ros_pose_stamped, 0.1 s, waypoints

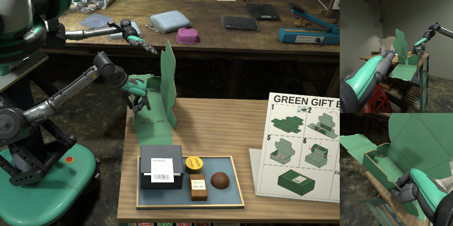R 518 32 859, -2 -2 -100, 69 73 -2, 0, tips 17 38 123, 22 51 126, 4 47 122, -12 44 120, -27 88 110. L 370 320 847, 28 -75 -60, -80 16 -58, 29, tips 55 -104 74, 27 -143 97, 4 -153 102, -18 -145 98, -40 -123 85. Base. Camera 976 -828 1639, -27 72 -64, 92 39 6
right_pose: {position: {x: 0.5179, y: 0.0322, z: 0.8588}, orientation: {x: -0.369, y: -0.929, z: 0.010, w: 0.004}}
right_gripper: {position: 0.0000}
right_thumb: {thumb_x: 0.0168, thumb_y: 0.0376, thumb_z: 0.1228}
right_index: {index_x: 0.0217, index_y: 0.0506, index_z: 0.1258}
right_middle: {middle_x: 0.0039, middle_y: 0.0474, middle_z: 0.1218}
right_ring: {ring_x: -0.0119, ring_y: 0.0438, ring_z: 0.1204}
right_little: {little_x: -0.0275, little_y: 0.0877, little_z: 0.1097}
left_pose: {position: {x: 0.3695, y: 0.3200, z: 0.8467}, orientation: {x: 0.477, y: -0.756, z: 0.440, w: 0.090}}
left_gripper: {position: 0.0289}
left_thumb: {thumb_x: 0.0553, thumb_y: -0.1042, thumb_z: 0.0741}
left_index: {index_x: 0.0271, index_y: -0.1433, index_z: 0.0966}
left_middle: {middle_x: 0.0041, middle_y: -0.1530, middle_z: 0.1023}
left_ring: {ring_x: -0.0180, ring_y: -0.1447, ring_z: 0.0976}
left_little: {little_x: -0.0396, little_y: -0.1231, little_z: 0.0852}
base: {forward: 0.0000, left: 0.0000, turn_left: 0.000}

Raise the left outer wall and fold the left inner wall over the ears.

right_pose: {position: {x: 0.5167, y: 0.0313, z: 0.8455}, orientation: {x: -0.376, y: -0.927, z: 0.018, w: 0.010}}
right_gripper: {position: 0.0007}
right_thumb: {thumb_x: 0.0191, thumb_y: 0.0663, thumb_z: 0.1083}
right_index: {index_x: 0.0185, index_y: 0.0299, index_z: 0.1158}
right_middle: {middle_x: 0.0042, middle_y: 0.0444, middle_z: 0.1200}
right_ring: {ring_x: -0.0114, ring_y: 0.0422, ring_z: 0.1191}
right_little: {little_x: -0.0274, little_y: 0.0885, little_z: 0.1097}
left_pose: {position: {x: 0.3632, y: 0.3335, z: 0.8070}, orientation: {x: 0.342, y: -0.776, z: 0.509, w: -0.148}}
left_gripper: {position: 0.0298}
left_thumb: {thumb_x: 0.0554, thumb_y: -0.1037, thumb_z: 0.0743}
left_index: {index_x: 0.0271, index_y: -0.1435, index_z: 0.0965}
left_ring: {ring_x: -0.0182, ring_y: -0.1447, ring_z: 0.0976}
left_little: {little_x: -0.0396, little_y: -0.1232, little_z: 0.0851}
base: {forward: 0.0000, left: -0.0002, turn_left: -0.001}
